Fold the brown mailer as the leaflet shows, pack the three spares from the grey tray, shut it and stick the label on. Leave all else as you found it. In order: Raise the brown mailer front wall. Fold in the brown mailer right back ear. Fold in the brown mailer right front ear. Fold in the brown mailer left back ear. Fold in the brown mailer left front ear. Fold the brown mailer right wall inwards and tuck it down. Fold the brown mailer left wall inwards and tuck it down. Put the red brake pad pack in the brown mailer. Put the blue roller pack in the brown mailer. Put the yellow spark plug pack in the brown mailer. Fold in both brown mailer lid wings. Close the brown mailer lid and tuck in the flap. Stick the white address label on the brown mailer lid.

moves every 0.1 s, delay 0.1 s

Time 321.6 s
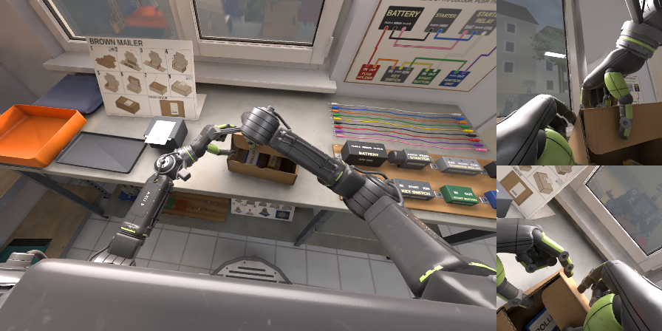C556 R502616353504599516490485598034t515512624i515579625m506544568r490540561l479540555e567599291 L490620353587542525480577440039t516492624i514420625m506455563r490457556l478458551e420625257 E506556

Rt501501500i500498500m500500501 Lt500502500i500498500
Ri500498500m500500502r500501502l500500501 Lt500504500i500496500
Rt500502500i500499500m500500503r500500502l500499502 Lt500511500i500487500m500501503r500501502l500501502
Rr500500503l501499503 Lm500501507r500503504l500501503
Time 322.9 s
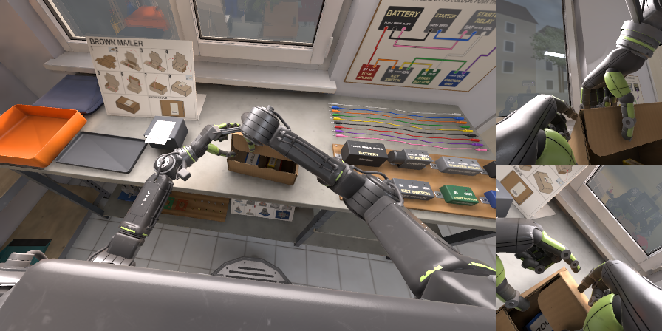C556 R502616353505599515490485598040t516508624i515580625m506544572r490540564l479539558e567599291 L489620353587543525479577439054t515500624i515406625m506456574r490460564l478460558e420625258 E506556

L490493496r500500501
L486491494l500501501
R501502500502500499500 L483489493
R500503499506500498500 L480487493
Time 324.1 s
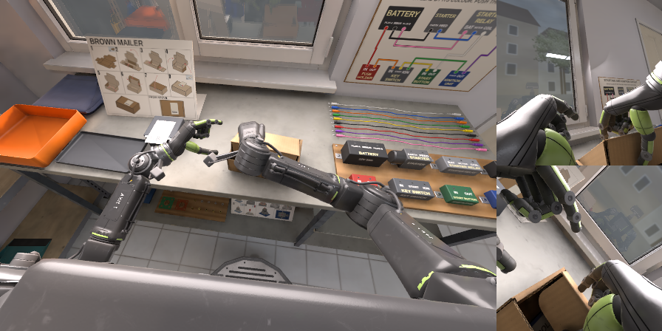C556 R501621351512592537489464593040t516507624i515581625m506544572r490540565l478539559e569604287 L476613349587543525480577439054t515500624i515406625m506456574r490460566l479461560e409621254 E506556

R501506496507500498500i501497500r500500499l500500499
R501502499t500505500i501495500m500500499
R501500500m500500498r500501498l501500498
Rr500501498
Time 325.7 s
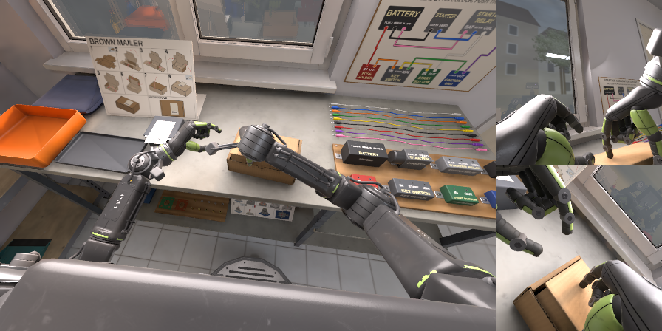C556 R500625346503599511491489599049t516503624i514589625m506544571r490540564l478539558e567604287 L476613349587543525480577439017t515477624i516433625m506456574r490460565l478461559e409621253 E506556

R500510497i502495501 Lt500503501i499496501m500500501r500500501l500500501
R501510497i502495501 Lt500500501m500500501
R501508498i501494500
R501506498
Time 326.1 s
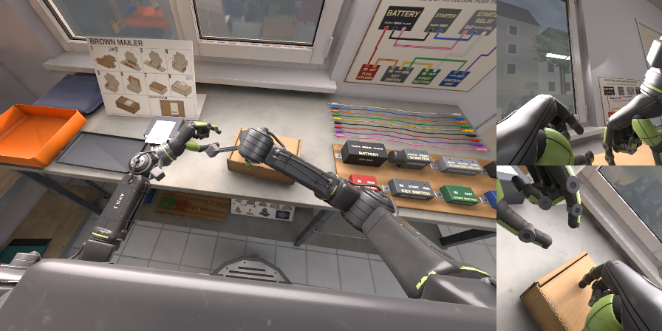C556 R500628346503600509491491599047t516504624i515588626m506544571r490540564l478539558e567605286 L476613349587543525480577439016t515476624i515433625m506456574r490460565l479461559e409621253 E506556

Rt499503500i501497500m500500503r500500502l501500502
R502497499t499514500i500488500
R503484499498499500500i500487500
R509474501499494499500t500507501i500488500
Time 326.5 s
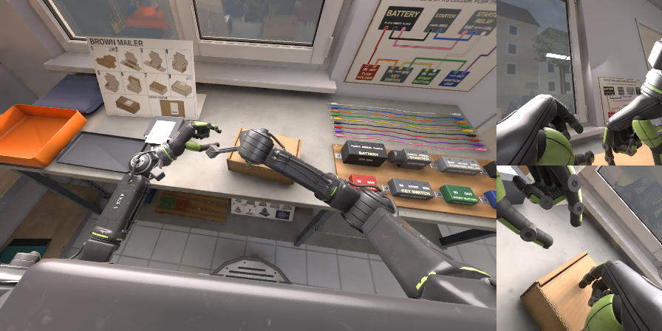C556 R500628346503600509491491599042t515508624i515586625m506543574r491540565l479539559e567605286 L476613349587543525480577439016t515475625i515432625m506456574r490460566l478461560e409621254 E506556

R518475502500488498500t500495500i500488500
R524482503500484498500t500499500i500498500e531486502
R525489503499483499500t500508499i500494499m500500498r500500499l500500499e533486499
R525492503499483499500t500512500i500495500m501500500r500500501l500499500
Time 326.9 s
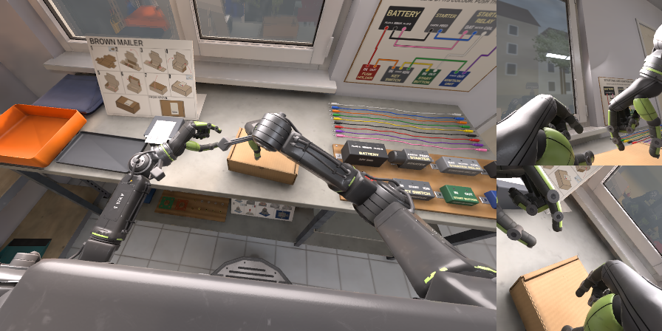C556 R506619346504599509475492596030t515512624i515571626m506544574r490540566l479539560e575600288 L476613349587543525480577439016t515475625i515432625m506456574r490460566l478461560e409621253 E506556

R525493503500483498500t500512500i500496500m500500501
R525493504500483498500t500503500i500497500m500500501l500500501
R525493504500482498500t500503500
R526493504500482498500i500496499r500500499l500501500
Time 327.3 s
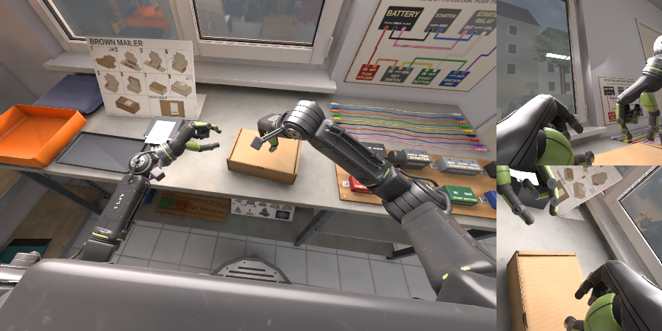C556 R517616348505599510450494587015t515525624i515567625m506543574r491540566l479539560e588595285 L476613349587543525480577439016t515475625i515432625m506456574r490460566l478461560e409621253 E506556

R525494503499483498500t501509498i501491498m500500498r500500498l500500498
R525493503499483499500t500502500i500498500m499500500r499500500l500500499
R525493503500483499500t500508499i500494499m500500498r499500498l500500498
R525493503500483498500t499500500i499501500m500500501r500500501l500500501
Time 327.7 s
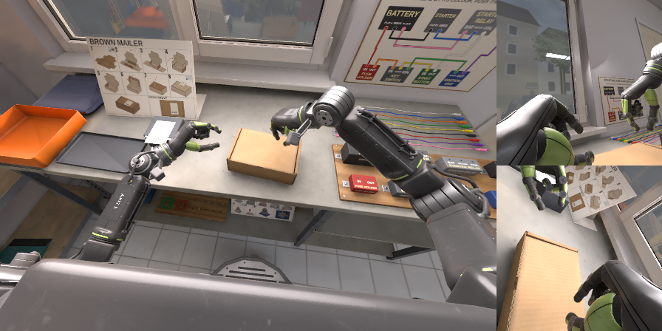C556 R528614350505599511429496570007t516530623i516561624m506543573r490540565l478539559e598589283 L476613349587543525479577439016t515475625i515432625m506456574r490460566l478461560e409621253 E506556

R524493503500483498500t499498501i499505501
R524493503500482498500
R525493503500482498500t500497501
R518494502500487499500
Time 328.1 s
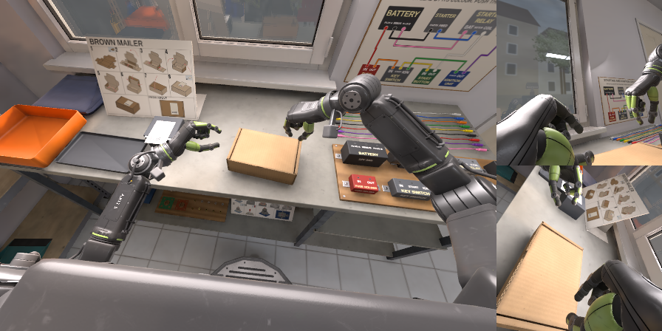C556 R539611351506599512413499549010t515529624i515565625m506543574r490540566l478539559e603585281 L476613349587543525479577439016t515475625i515432625m506456574r490460566l478461560e409621253 E506556

R508497501
hold
hold
hold
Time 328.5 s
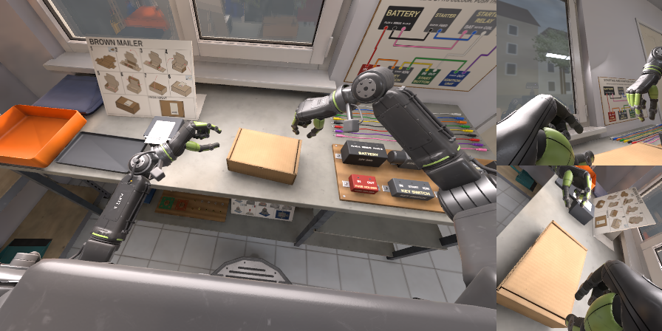C556 R544610352505599513408500539012t515528625i515566625m506544574r490540566l478539560e604583281 L476613349587543525479577439016t515475625i515432625m506456574r490460566l478461560e409621253 E506556

hold
hold
R499499498
hold
hold
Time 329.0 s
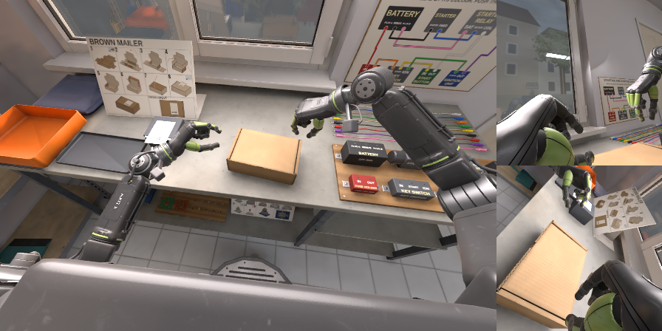C556 R543610352505599513408500539012t515528625i515566625m506544574r490540566l478539560e604583281 L476613349587543525479577439016t515475625i515432625m506456574r490460566l478461560e409621253 E506556

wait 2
L501499498501501500500
L501498496502502500500
L502498493504503500500e497498500
L502497491505503500500e493496499
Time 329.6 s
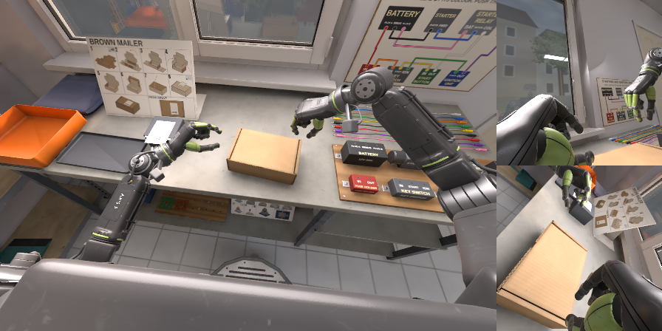C556 R543610352505599513408500539012t515528625i515566625m506544574r490540566l478539560e604583281 L476613348587542524478578442016t515475625i515432625m506456574r490460566l478461560e409622253 E506556

L502497490505504499500e492496499
L502496488506505498500e491496499
L501495486508505498500e489494499
L500493485509504497500e488493498
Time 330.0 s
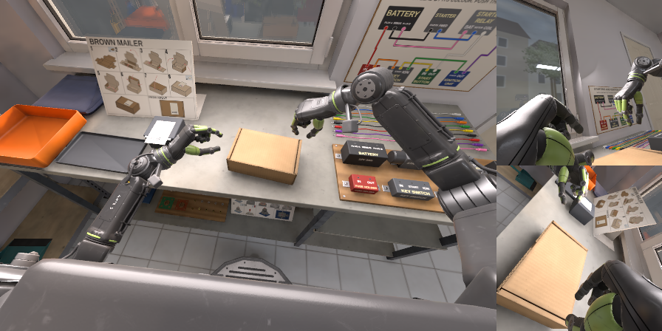C556 R543610352505599513408500539012t515528625i515566625m506544574r490540566l478539560e604583281 L477611343590538522476583450016t515475625i515432625m506456574r490460566l478461560e406620253 E506556

L499493485509503496500e487492498
L497493486510502495500e486491498
L495492487510501495500e486490499
L492492489510499494500e485490499
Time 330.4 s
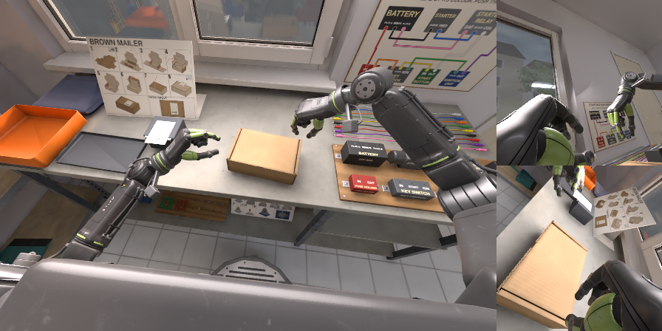C556 R543610352505599513408500539012t515528625i515566625m506544574r490540566l478539560e605583281 L476608337593529523481591464016t515475625i515432625m506456574r490460566l478461560e399616252 E506556

L489491491510497493500e485489499
L487492494509494493500e485488498
L484493497509492493500e484486498
L481495500507489494500e485486499
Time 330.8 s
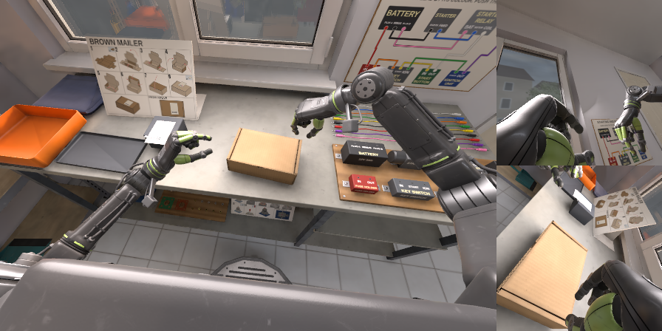C556 R543610352505599513408500539012t515528625i515566625m506544574r490540566l478539560e605583281 L471604335593515533493597476016t515475625i515432625m506456574r490460566l478461560e393611250 E506556

L477496504506486495500e485485498
L475499506505484496500e486485499
L472502509503482497500e486485499
L471505511501480499500e487485499
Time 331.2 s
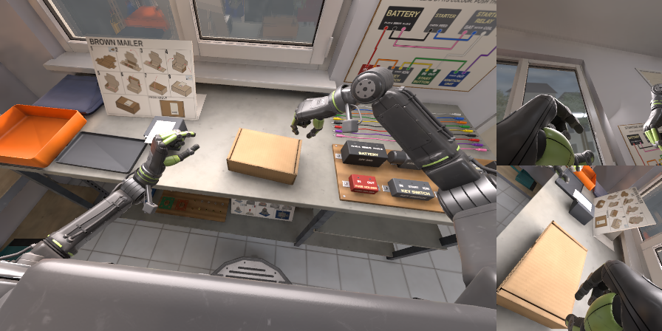C556 R543610352505599513408500539012t515528625i515566625m506544574r490540566l478539560e605583281 L460603338584505554504599484016t515475625i515432625m506456574r490460566l478461560e386604250 E506556

L469508511500479501500e488485499
L467511511499479503500e489485499
L466514511497479504500e490486499
L466515510496479505500e491486499
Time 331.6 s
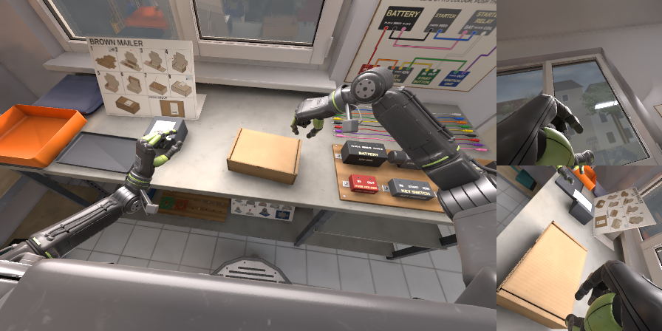C556 R543610352505599513408500539012t515528625i515566625m506544574r490540566l478539560e605583281 L444608345563508577506599485016t515475625i515432625m506456574r490460566l478461560e380597249 E506556

L468516508495480507500e492487500
L469516506494481508500e492488500
L471516504494484508500e493489500
L475515502495486507500e495491500
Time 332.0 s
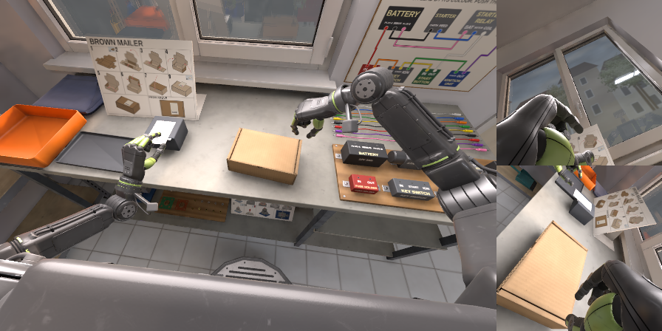C556 R543610352505599513408500539012t515528625i515566625m506544574r490540566l478539560e605583281 L429616349537520591501598478016t515475625i515432625m506456574r490460566l478461560e376591249 E506556

L477513501495487507500e496492500
L482510500495490506500e497494500
L487507499497493504500e498496500
L491504499498495503500
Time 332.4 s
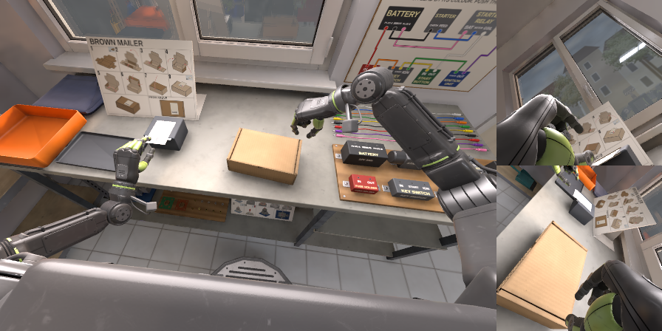C556 R543610352505599513408500539012t515528625i515566625m506544574r490540566l478539560e605583281 L419622350519529594496596471016t515475625i515432625m506456574r490460566l478461560e374587249 E506556

L496501499
hold
L501499499
hold
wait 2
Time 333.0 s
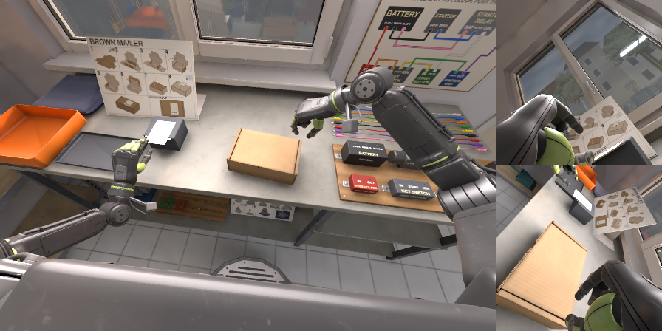C556 R543610352505599513408500539012t515528625i515566625m506544574r490540566l478539560e605583281 L417624350515531594495595470016t515475625i515432625m506456574r490460566l478461560e374587249 E506556

hold
L501498499
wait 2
L503509515t500496500i500503500
L504518529t500494499i500504499m500500499l501500499
L505517530t500497500i500503500m500500501l501500500
L504511522t500495499i500504499m500500499r500500499l500500499
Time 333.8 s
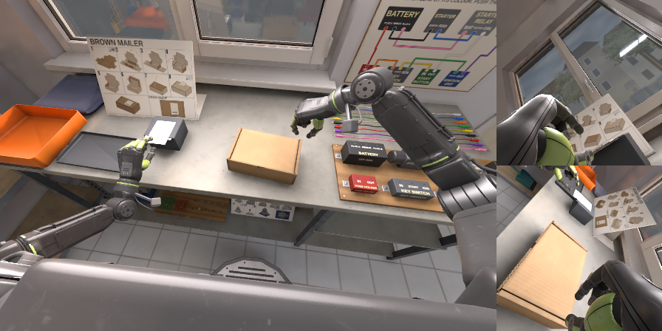C556 R543610352505599513408500539012t515528625i515566625m506544574r490540566l478539560e605583281 L418628357515531594495595470012t515472625i515434625m506456574r490460566l478461560e378593252 E506556

L502505511t500501500i500499500m500500501r500500501l500500501
Li499500500
L501498499i500499500r500500501
Lt500496500i500503500
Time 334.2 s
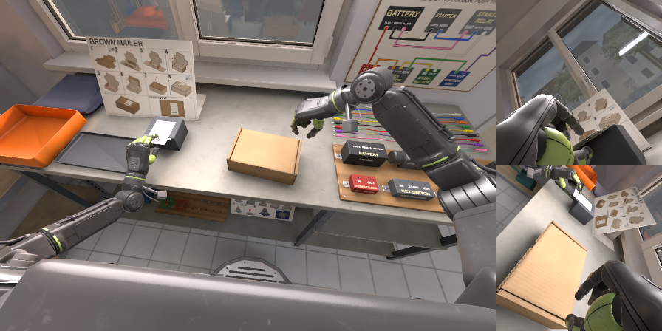C556 R543610352505599513408500539012t515528625i515566625m506544574r490540566l478539560e605583281 L419631363515531594495595470009t515470624i515435625m506457574r490460566l479461560e382598255 E506556

Li501504500
Lt500495500
Lt499496500i500504500
Lt500496500i500504500
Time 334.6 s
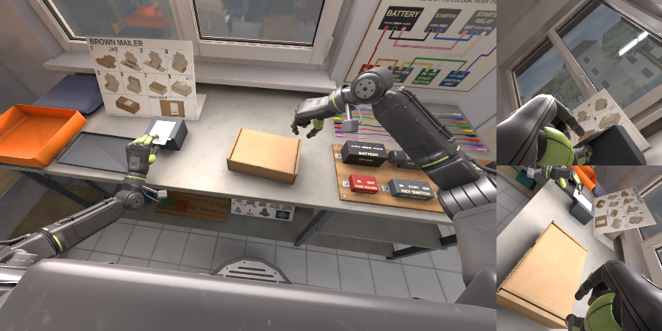C556 R543610352505599513408500539012t515528625i515566625m506544574r490540566l478539560e605583281 L419631363515531594495595470004t515467624i516438625m506457574r490460566l479461560e382598255 E506556

Lt500496500i500504500
Lt500496500i500504500
Lt500496500i501504500
Lt500496500i501504500
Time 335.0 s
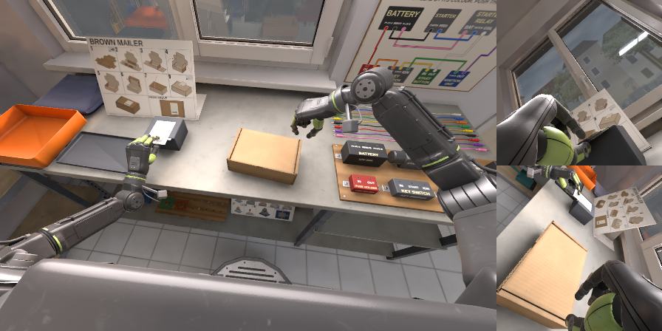C556 R543610352505599513408500539012t515528625i515566625m506544574r490540566l478539560e605583281 L419631363515531594495595470000t515462624i516443625m506457575r490460566l479461560e382598255 E506556

Lt500496500i501504500
Lt500498500i500503500
Lt500496498i500504498m500500498r500500498l500500498
Lm500500497r500500497
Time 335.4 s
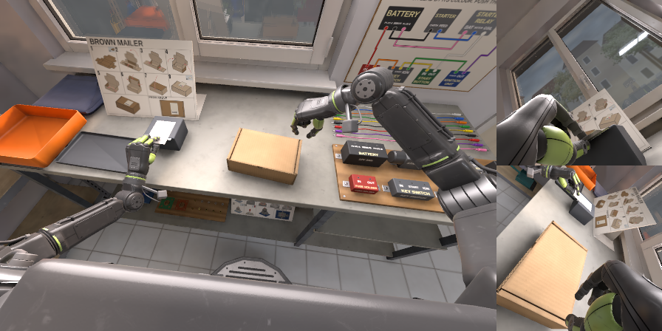C556 R543610352505599513408500539012t515528625i515566625m506544574r490540566l478539560e605583281 L419631363515531594495595470000t515459625i517446626m506457575r490460566l479461560e382598255 E506556

Lt500494498i501505498m500500497r500500497l501500497
Lm500500497r500500497
Lm500500497l500500498
Lr500499498l500499498
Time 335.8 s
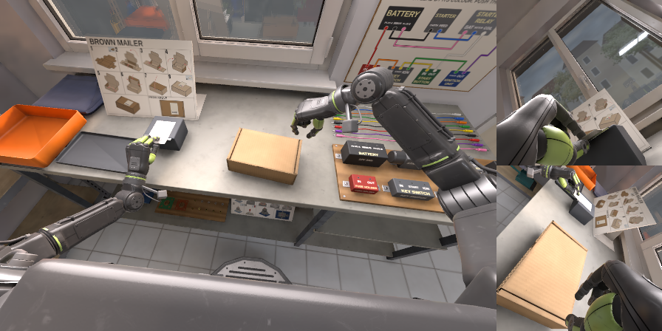C556 R543610352505599513408500539012t515528625i515566625m506544574r490540566l478539560e605583281 L419631363515531594495595470000t515458624i516446625m506456571r490460563l479461557e382598255 E506556

hold
hold
hold
L500487497
L500473495
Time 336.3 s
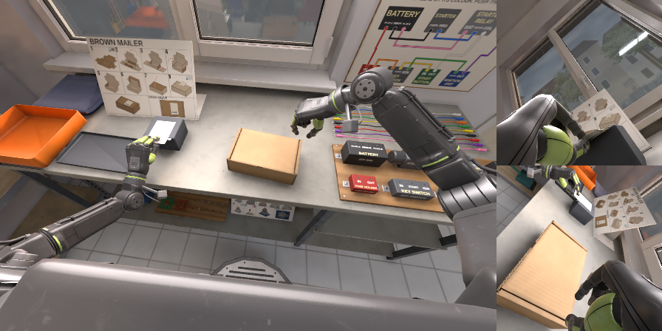C556 R543610352505599513408500539012t515528625i515566625m506544574r490540566l478539560e605583281 L419631363515531594495595470000t515458624i517446626m506456569r490459561l479460555e382598255 E506556

L500460491e481472494
L502452488
L513454489500501500500
L527462491500502500500
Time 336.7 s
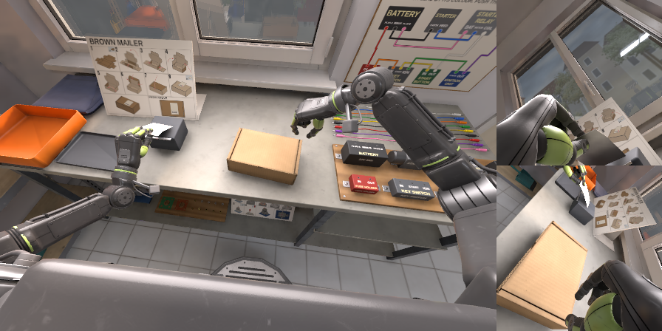C556 R543610352505599513408500539012t515528625i515566625m506544574r490540566l478539560e605583281 L419615360515531594495595469000t515458624i517447625m506456569r490459561l479460555e374587253 E506556

L540475493500503500500
L548488495501503500500
L553495497501503500500
L553497497500503500500e521532510
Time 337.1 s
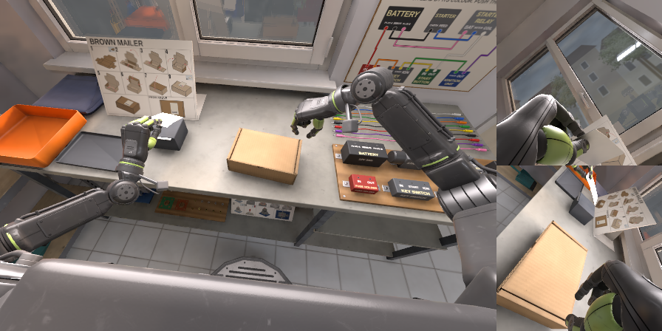C556 R543610352505599513408500539012t515528625i515566625m506544574r490540566l478539560e605583281 L434605357518531593494595469000t515458624i517447625m506456569r490459561l479460555e375588253 E506556

L553498497500504500500
L552497497501504500500
L553498496501504500500
L553498496500503500500
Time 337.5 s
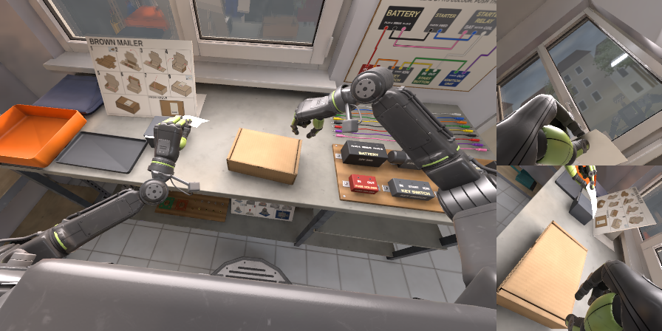C556 R543610352505599513408500539012t515528625i515566625m506544574r490540566l478539560e605583281 L458604356523531592493595470000t515458624i517447625m506456569r490459561l479460555e386603257 E506556

L552498495500503501500
L552498493500503500500
L551499490500502500500
L551500487e538519508
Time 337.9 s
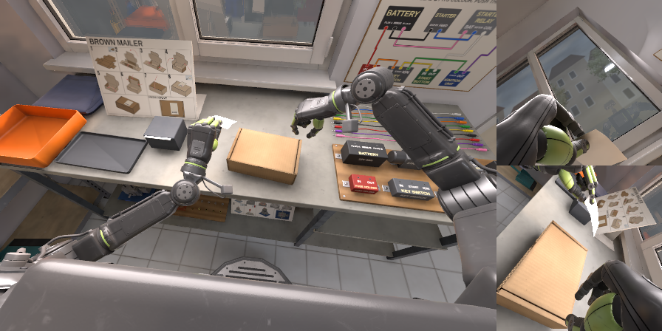C556 R543610352505599513408500539012t515528625i515566625m506544574r490540566l478539560e604583281 L481603354526531591491595470000t515458624i517447625m506456569r490459561l479460555e401615262 E506556

L550501485500501500500
L550501483
L549502483
L545504484
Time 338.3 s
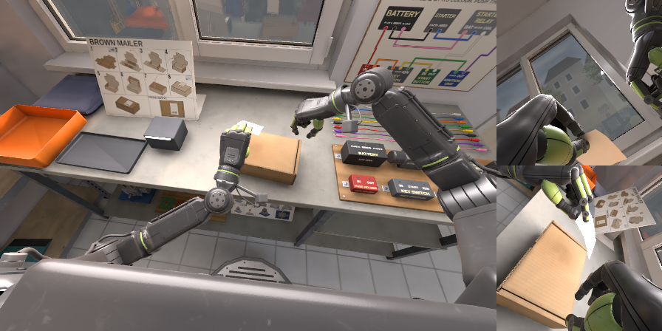C556 R543610352505599513408500539012t515528625i515566625m506544574r490540566l478539560e604583281 L504604347527531591491595470000t515458624i517447625m506456569r490459561l479460555e419623263 E506556

L530513489
L514520495
L504514498
hold
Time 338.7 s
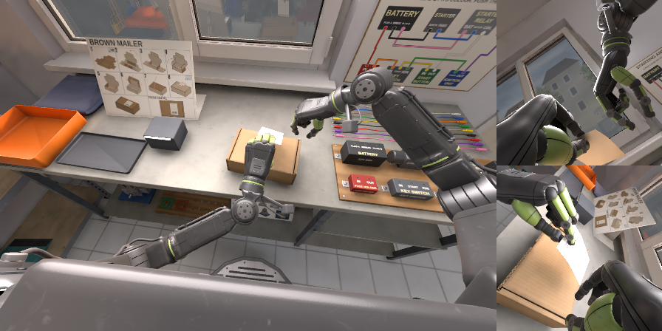C556 R543610352505599513408500539012t515528625i515566625m506544574r490540566l478539560e604583281 L517610342527531591491595470000t515458624i517447625m506456569r490459561l479460555e431627262 E506556

hold
L499499499
hold
Lt501495499m500500499r500500499
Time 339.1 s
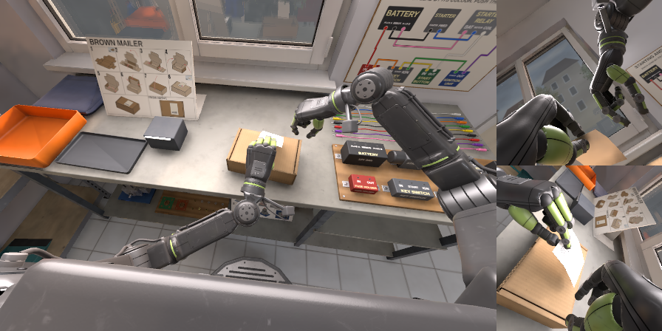C556 R543610352505599513408500539012t515528625i515566625m506544574r490540566l478539560e604583281 L518611342527531591491595470000t515458624i517447625m506456569r490459561l479460555e431627262 E506556

L498500499
L497500500
hold
hold
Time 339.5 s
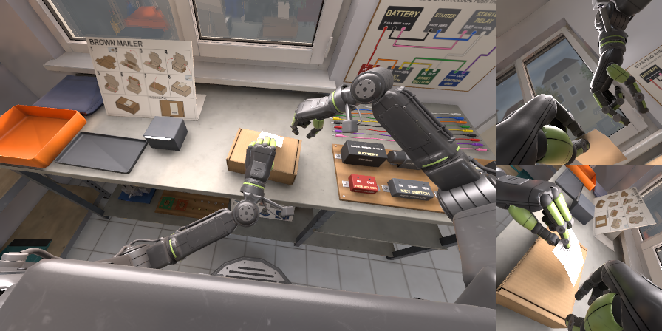C556 R543610352505599513408500539012t515528625i515566625m506544574r490540566l478539560e604583281 L518611342528531591491595470000t515458625i517446625m506456568r490459561l479460555e431627262 E506556

hold
L499507499498500500500
L499515498497500501500
L499519498496500501500e498501499
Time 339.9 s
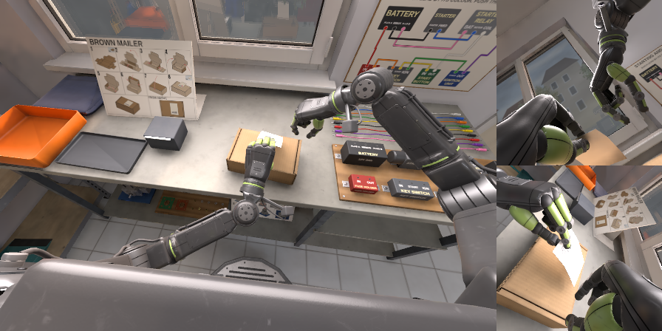C556 R543610352505599513408500539012t515528625i515566625m506544574r490540566l478539560e604583281 L517613342527532591491595469000t515458625i517446625m506456568r490459561l479460555e431627262 E506556

L499518498495500501500
L498516498495500502500
L499515498494500502500
L499513498493500502500
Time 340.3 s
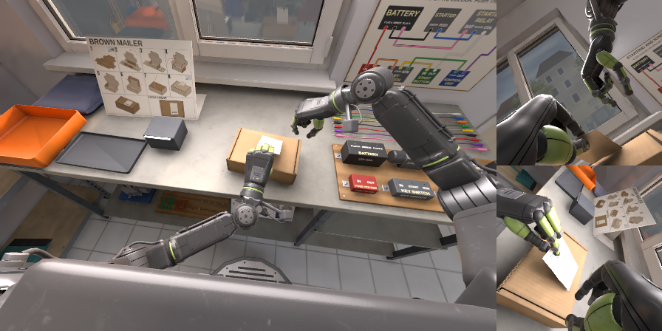C556 R543610352505599513408500539012t515528625i515566625m506544574r490540566l478539560e604583281 L517621342527539588488592463000t515458625i517446625m506456568r490459561l479460555e430627260 E506556

L499509498494500501500
L499504498
L499501499499500500500
hold
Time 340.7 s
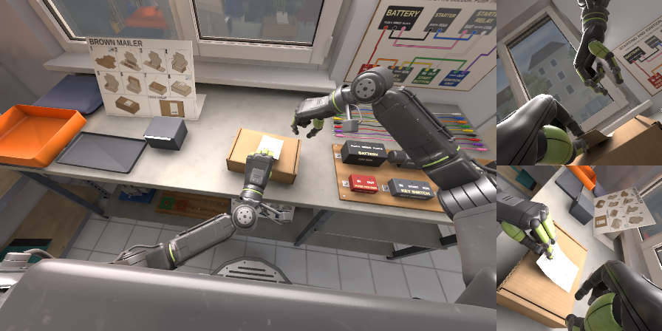C556 R543610352505599513408500539012t515528625i515566625m506544574r490540566l478539560e604583281 L517626341526546585487589456000t515458625i517446625m506456568r490459561l479460555e430628259 E506556

hold
L501496499500499500500
L502494498500497500500
L503494498500496500500
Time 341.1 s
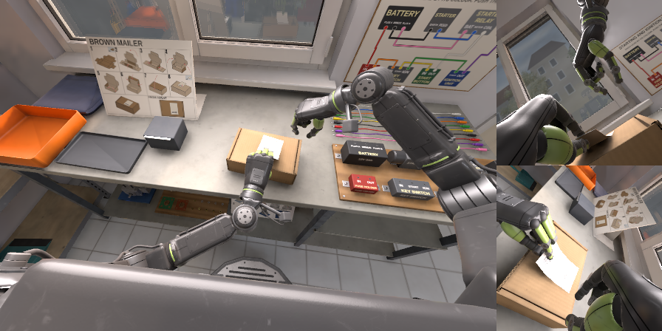C556 R543610352505599513408500539012t515528625i515566625m506544574r490540566l478539560e604583281 L517625341525547585487588455000t515458625i517446625m506456568r490459561l479460555e431628258 E506556

L505495498500495500500
L505499498500495500500
L505503498500496500500
L502504498500497500500
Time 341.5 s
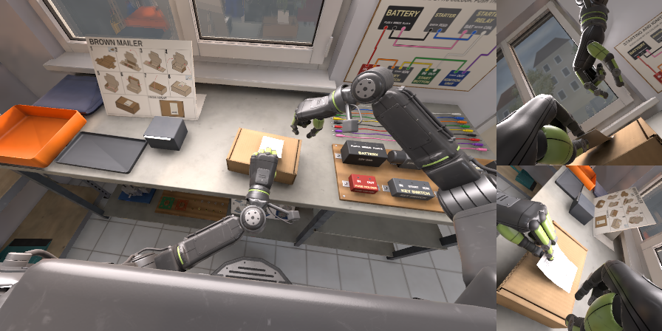C556 R543610352505599513408500539012t515528625i515566625m506544574r490540566l478539560e604583281 L519624340519547586490588454000t515458625i517446625m506456568r490459561l479460555e437629257 E506556

L501503498
hold
hold
hold
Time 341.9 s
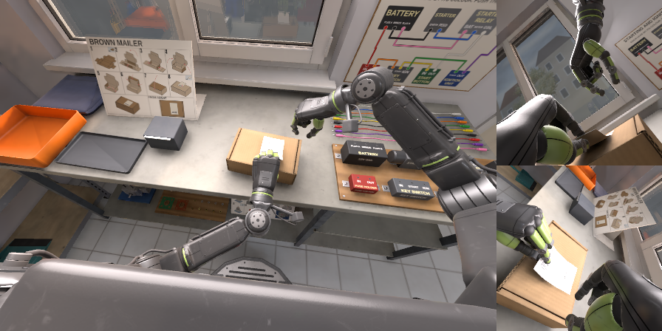C556 R543610352505599513408500539012t515528625i515566625m506544574r490540566l478539560e604583281 L520626340517547586491588454000t515458625i517446625m506456568r490459561l479460555e439629256 E506556

R489503501
R479507502
R475508502500499499500
R476508502
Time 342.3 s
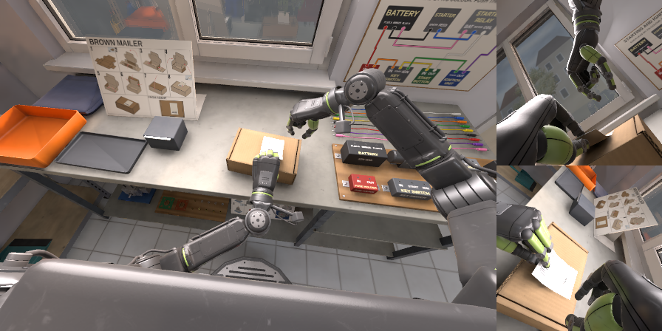C556 R539612353505599513408500539012t515528625i515566625m506544574r490540566l478539560e601584283 L520626340517547586491588454000t515458625i517446625m506456568r490459561l479460555e439629256 E506556

R476508502 Lt502495498i500504499
R476509502
R478512502
R481515502
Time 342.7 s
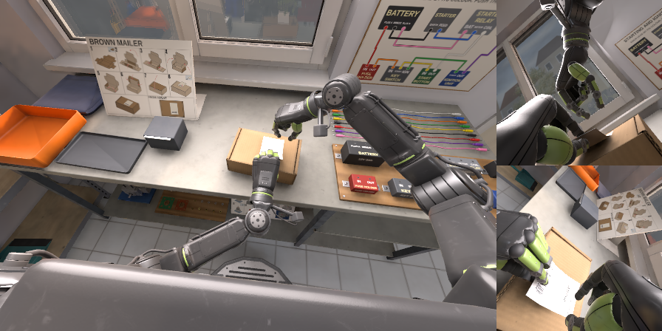C556 R528616354505599513408500538012t515528625i515566625m506544574r490540566l478539560e595586287 L520626340517547586491588454000t515458624i516446626m506456568r490459561l479460555e439629256 E506556

R483517502
R486518502
R492514501
R497510500
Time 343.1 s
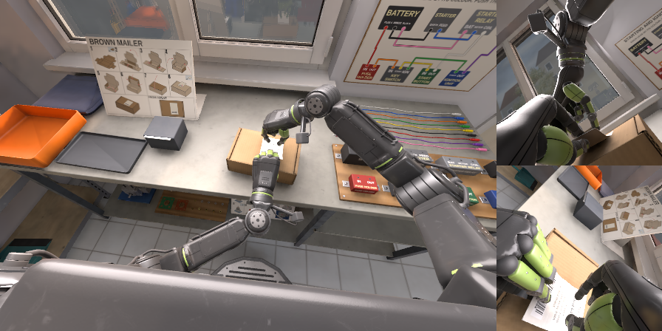C556 R521624356505599513408500538012t515528625i515566625m506544574r490540566l478539560e590590288 L520626340517547586491588454000t515458624i516446626m506456568r490459561l479460555e439629256 E506556

R500507500
R500504501
R501502504
R502502507
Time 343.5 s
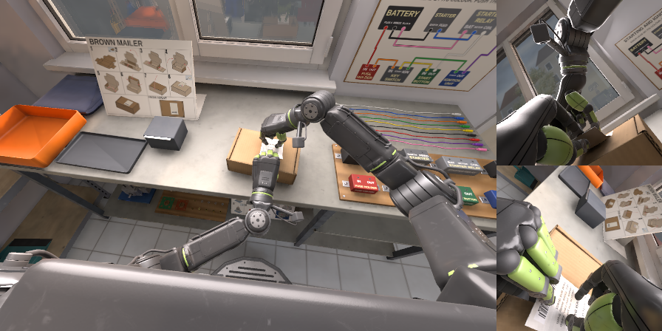C556 R520627357505599513408500538012t515528625i515566625m506544574r490540566l478539560e588591288 L520626340517547586491588454000t515458624i516446626m506456568r490459561l479460555e439629256 E506556

R504502510
R504502510
R503504507
R502505504
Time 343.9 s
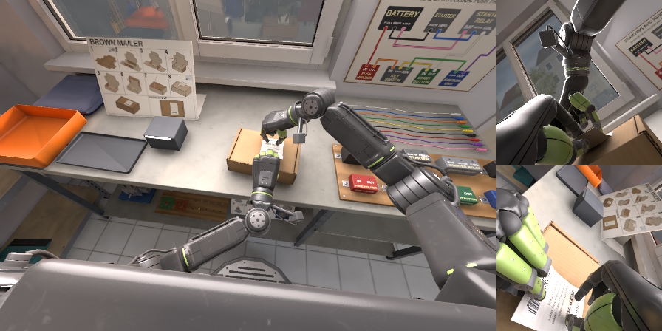C556 R521627360505599513407499538011t515528625i515564625m506543574r490540566l478539560e587590290 L520626340517547586491588454000t516458624i516446626m506456568r490459561l479460555e439629257 E506556

Ri499503501
R503506500i499504501
Ri499504501
Ri499504501
